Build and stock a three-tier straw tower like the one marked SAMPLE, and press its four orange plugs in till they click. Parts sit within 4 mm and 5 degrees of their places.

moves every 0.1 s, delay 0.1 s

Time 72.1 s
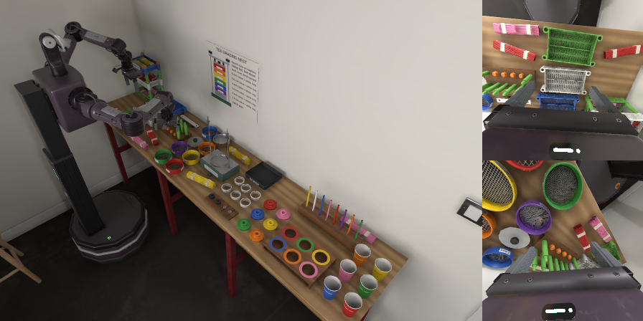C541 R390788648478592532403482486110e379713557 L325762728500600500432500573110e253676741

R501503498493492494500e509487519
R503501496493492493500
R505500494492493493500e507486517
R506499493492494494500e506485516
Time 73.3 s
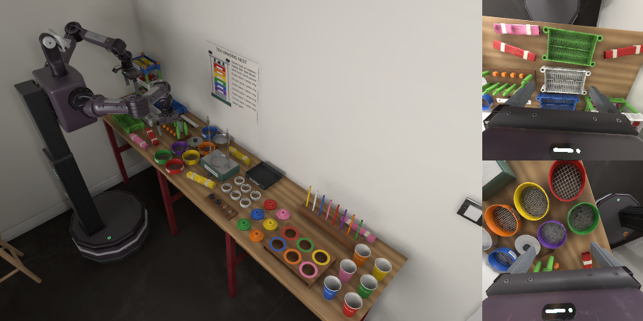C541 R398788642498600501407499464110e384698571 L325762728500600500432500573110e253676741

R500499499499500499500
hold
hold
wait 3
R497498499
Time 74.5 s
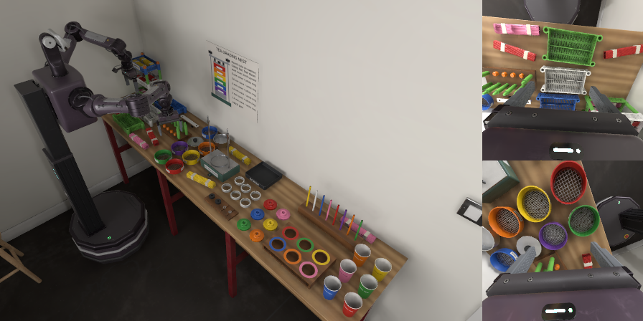C541 R398787641500600500407500464110e384698571 L325762728500600500432500573110e253676741

B499494501
B498490502
B498487502
B497484503
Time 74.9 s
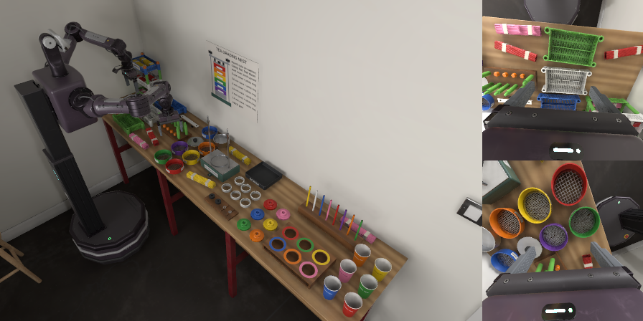C541 R399787640500600500407500464110e386698570 L326762726500600500431500573110e254676739

B497481503
B496477504
B495475505
B495472505
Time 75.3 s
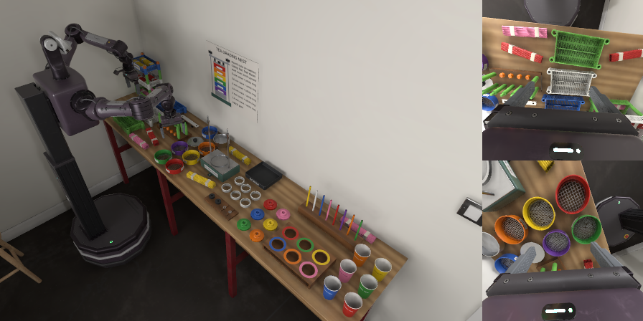C541 R404787634500600500407500463110e391698564 L329762720500600500431500572110e258676732

B495469505
B494466506
B493464507
B493461507
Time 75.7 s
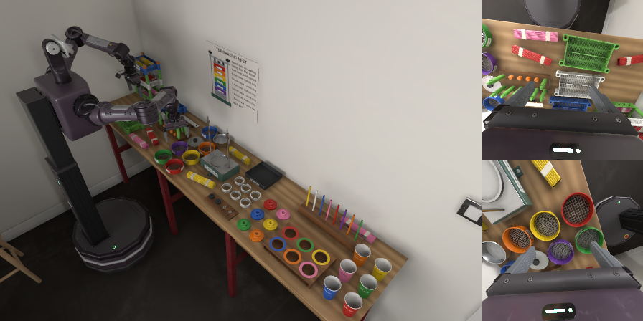C541 R411787625500600500408500461110e399698555 L335762710500600500430500571110e263676721

B493458507
B492456508
B492454509
B492451509
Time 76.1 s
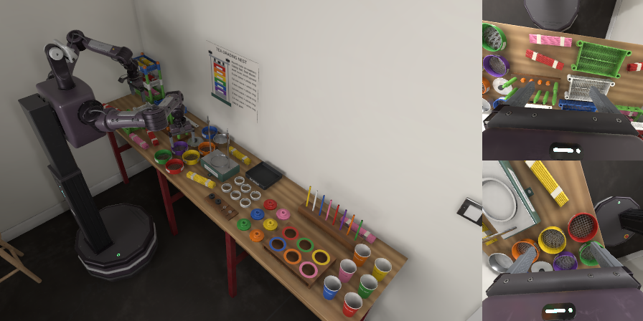C541 R421787613500600500409500459110e411698542 L343762696500600500428500569110e271676705

B491449509
B491447509
B491445510
B490443510
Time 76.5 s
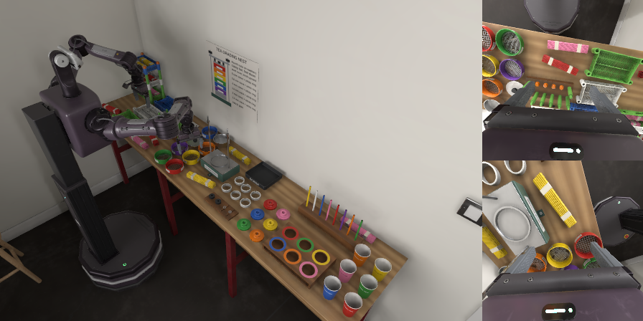C541 R434787598500600500410500457110e425698528 L354762679500600500426500567110e281676687

B489442511
B489440511
B490439511
B490437511
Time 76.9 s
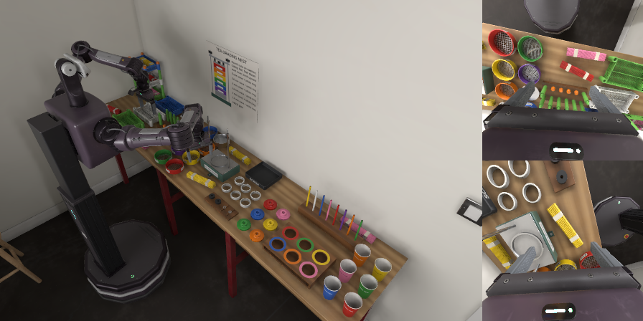C541 R449787582500600500411500454110e443698511 L366762660500600500424500565110e294676665

B489436511
B488435512
B489435512
B489434512
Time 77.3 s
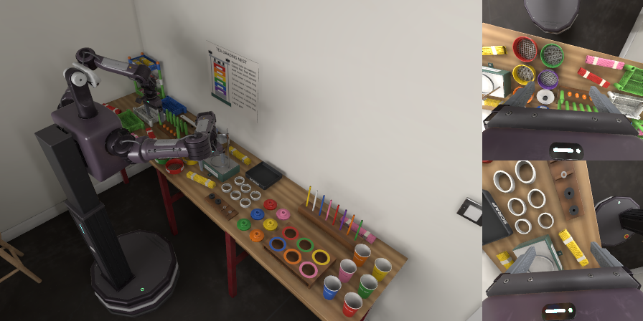C541 R466787565500600500413500451110e462698494 L381762640500600500422500562110e308676643

B489434512
B488433512
B488433512
B489432512
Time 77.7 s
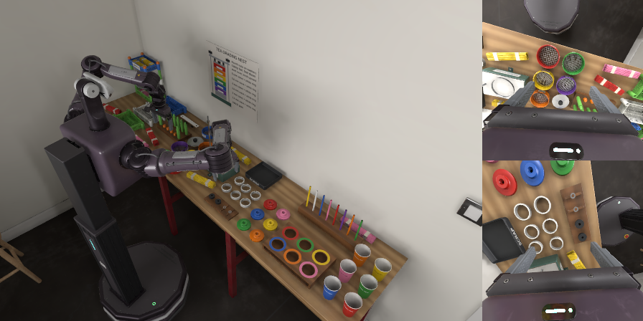C541 R484787548500600500415500448110e483698477 L396762620500600500419500559110e324676620

B489433512
B489433512
B488433512
B488434512
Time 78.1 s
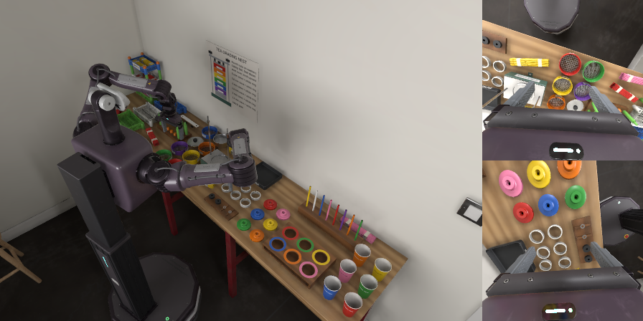C541 R504787531500600500417500444110e506698460 L413762600500600500417500556110e341676597

B489435512
B489435511
B489437511
B489438511
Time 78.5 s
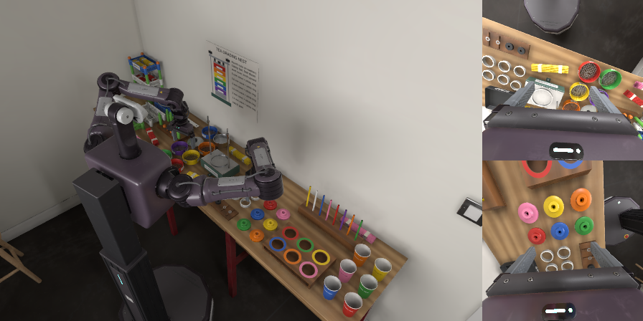C541 R523787515500600500419500441110e528698445 L430762581500600500415500553110e358676575

B490439511
R498499500 B490440511
B490442511
B490443511
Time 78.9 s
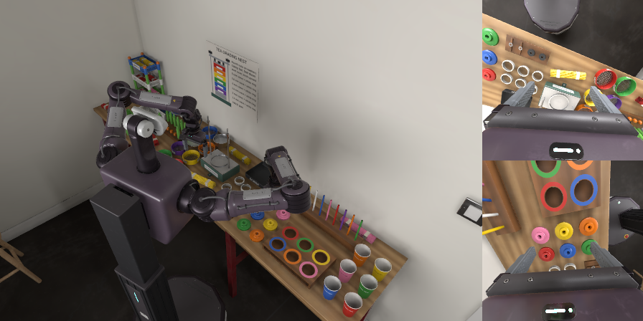C541 R542787501500600500421500439110e549698431 L447762564500600500414500550110e374676556

B491446510
B491447509
B491449509
B491452509
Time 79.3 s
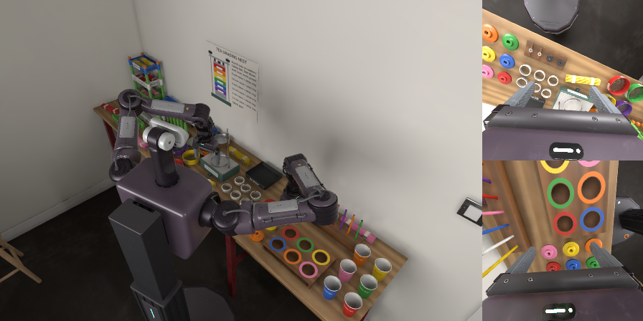C541 R559787490500600500423500436110e568698419 L462762549500600500412500548110e390676539

B492454508
B492456508
B493459508
B493462507
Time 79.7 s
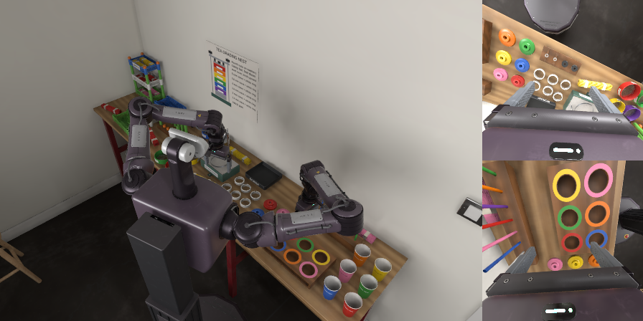C541 R574787480500600500425500434110e585698410 L476762536500600500411500545110e404676525

B494464506
B494466506
B494469506
B495472505
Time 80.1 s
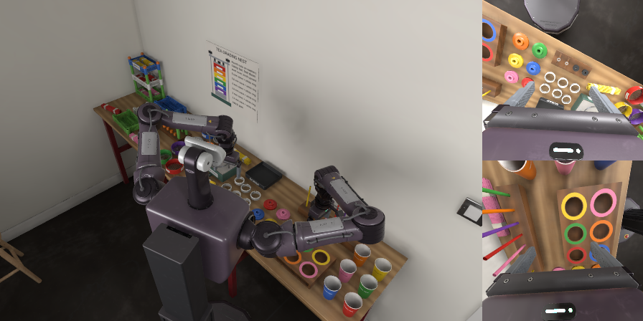C541 R586787473500600500426500433110e598698403 L486762527500600500410500543110e415676514

B496476504
B496479504
B497482503
B497484503
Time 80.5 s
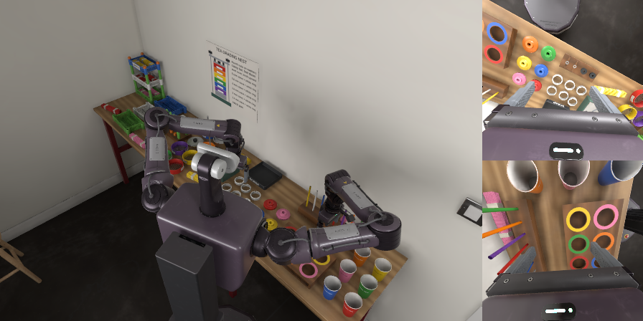C541 R594787468500600500427500432110e607698398 L494762521500600500409500542110e422676506

B498487502
B498491502
B499494501
hold
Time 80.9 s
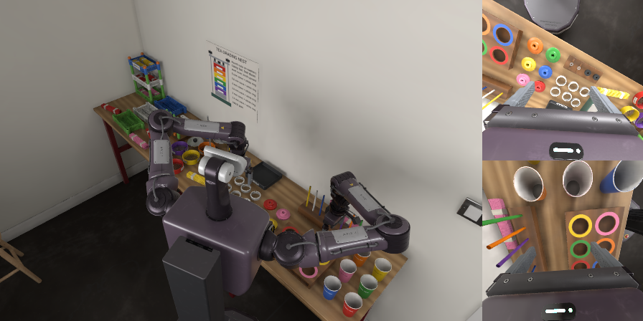C541 R599787465500600500427500431110e612698396 L498762517500600500409500541110e426676503

hold
hold
hold
hold
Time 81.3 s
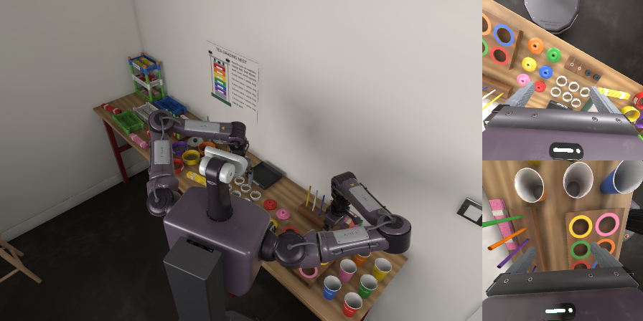C541 R599787465500600500427500431110e613698395 L498762517500600500409500541110e427676502

hold
hold
hold
hold
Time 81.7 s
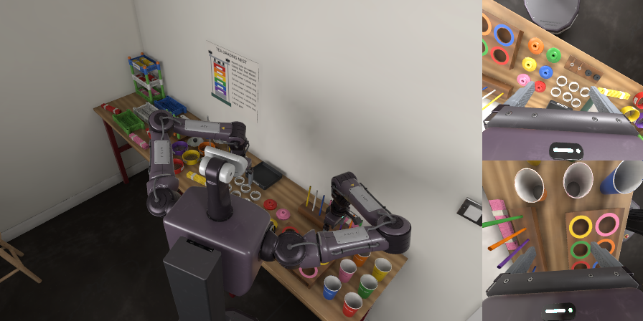C541 R599787465500600500427500431110e613698395 L498762517500600500409500541110e427676502

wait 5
R505499497501500500460 L490503497e495498498
R514499493503500500460 L481508495e487496496
R528500490505500499460 L469516491e476502496
R539501488507500499500 L459523487e466511497
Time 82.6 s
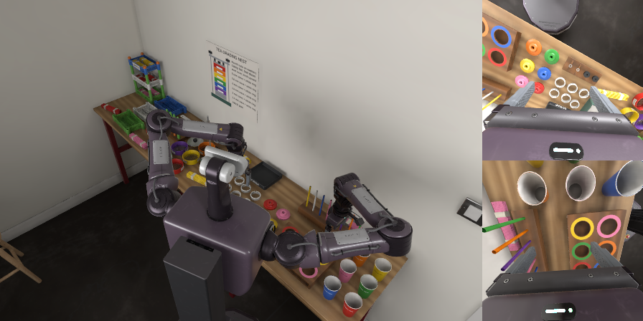C541 R602787464500600502427501431110e613699392 L495764516500600500409500542110e424675501

R545502491509500499460 L455528485e461521499
R548503497510501498460 L457530485
R549505504509501498500 L459533485
R548507511509500498500 L461535484
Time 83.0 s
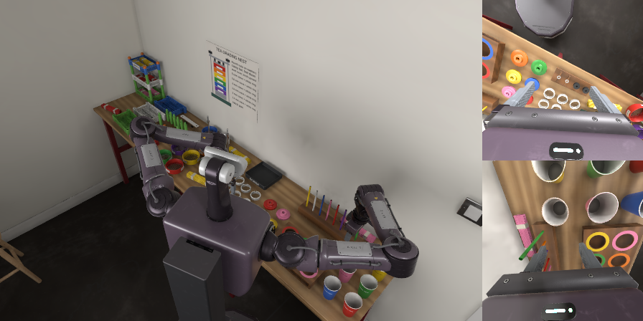C541 R621789461501599515427511432057e613704379 L477776510500600500409500541110e407683500

R545509518509500498500 L464537483
R542511522509500499500 L465539482e472533492
R537514525509500499500 L467540481e469541489
R530517525508501498500 L469540481e472538486
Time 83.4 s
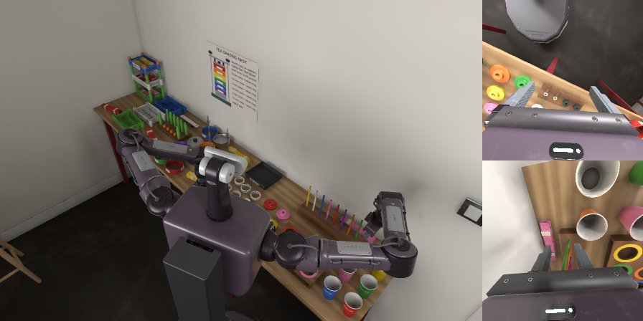C541 R642793468502596527427520434046e613705382 L461792503500600500409500541110e393695496

R521519520505501499500 L471542481e477532485
R512519514503500499500 L473543480e479529483
R505515508502500499500 L475544480e483526483
R501509502 L476544480e486520485
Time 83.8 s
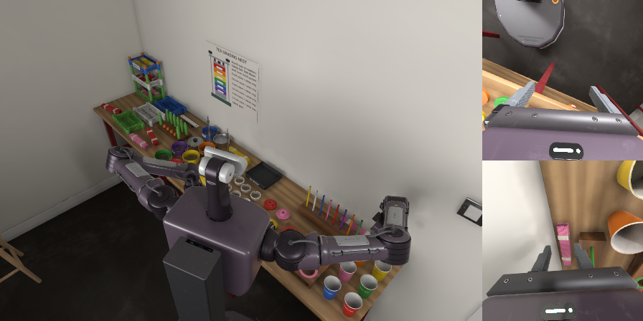C541 R653801477503594535427526436046e614707392 L449811494500600500409500542110e382711488

R499504500501500500500 L478545479e491516489
L480546479e497516493
L481547480
L482547479
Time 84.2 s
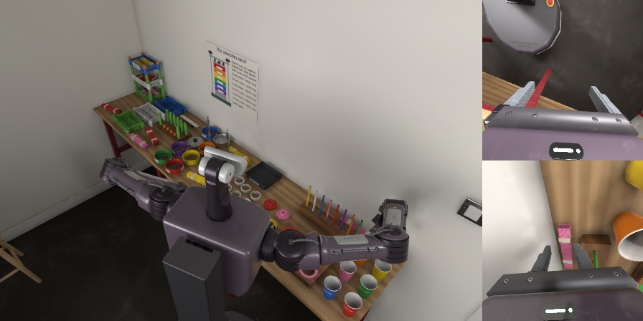C541 R653804478504593536427527437046e614708393 L440831485500600500409500541110e378719483

L484547479e505519502
L486548479e508524503
L486548478e510527503
L487548479
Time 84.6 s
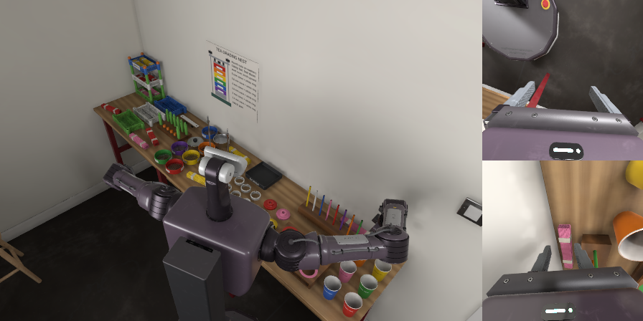C541 R653804478504593536427527437046e614708393 L433853476499600500409499541110e380727484

L489548479
L490548479e517535498
L490548479
L491549479
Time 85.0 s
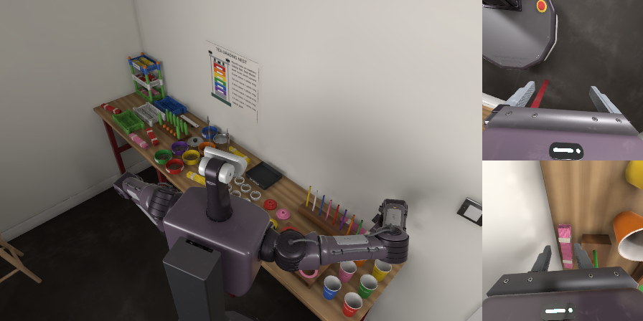C541 R653804478504593536427527437046e614708393 L428874467500600500409500542110e387741485

L492549479
L492549479
L493549479e527539483
L494549479e530539478
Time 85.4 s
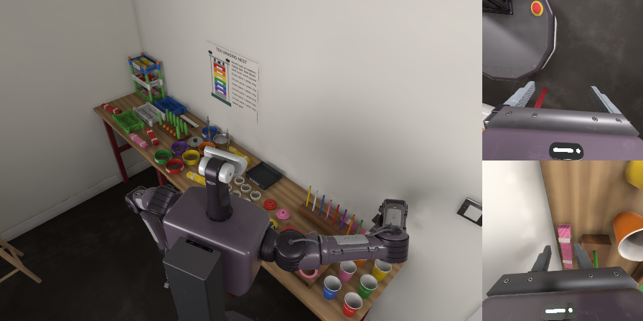C541 R653804478504593536427527437046e614708393 L424896458500600500409500542110e396758480

L495548481e530537471
L494545481e530535464
L495538485
L496530489
